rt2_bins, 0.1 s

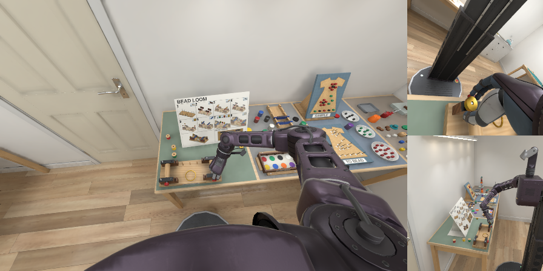R 343 -117 88, 0 0 -100, -80 61 0, 31, tips 12 18 105, 20 61 105, 5 61 106, -9 34 55, -18 33 49. Base. Head -8 55. Camera 123 -13 747, 57 -8 -82, -14 -99 0

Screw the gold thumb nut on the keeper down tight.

0 128 128 128 128 128 130 158 128 128 128 128 128 128 128 128 128 128 128 128 128 128 128 128 128 128 128 128
